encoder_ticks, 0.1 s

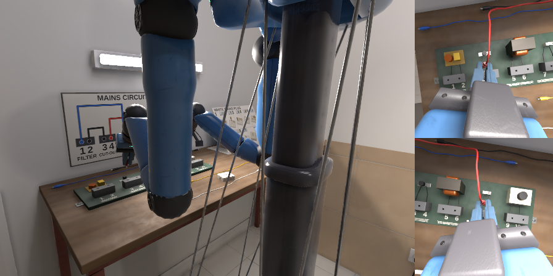R joints -21 -8 133 -11 -90 3, 460 -118 110, 58 1 -81, 20 -97 13, 9. L joints -18 -5 130 -4 -91 -7, 477 101 111, 56 -12 -82, -37 -92 -12, 9. Torso joints 702. Base. Camera -285 513 384, 64 -74 -22, -75 -66 1
1811,1953,3559,1918,1021,2083,9,1843,1992,3530,2007,1014,1968,9,702,0,0,2048

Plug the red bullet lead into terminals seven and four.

1776,1887,3579,1905,1104,2197,0,1804,1923,3552,1997,1107,2075,0,702,0,0,2048
